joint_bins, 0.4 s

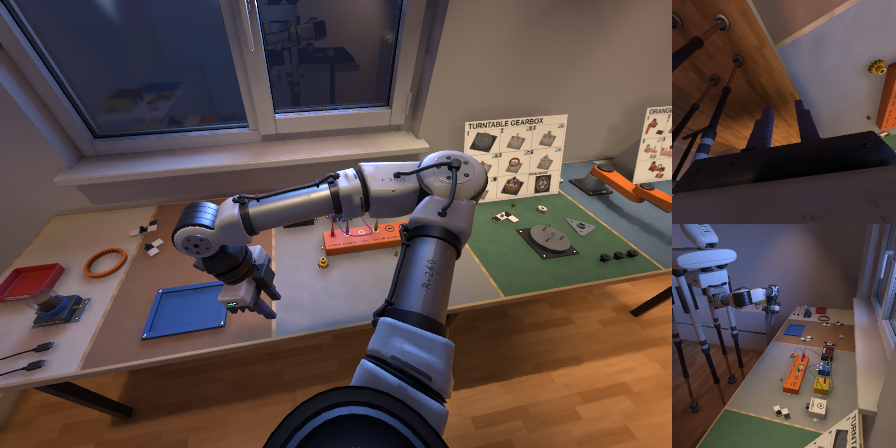R joints 20 104 -89 132 106 -99 15, 491 188 924, 3 -30 -95, 100 10 0, 30. Torso joints 614. Base. Head 10 44. Camera 251 14 1410, 71 12 -69, 17 -98 0

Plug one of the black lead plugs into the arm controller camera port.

128 128 128 128 128 128 128 71 128 127 180 140 128 128
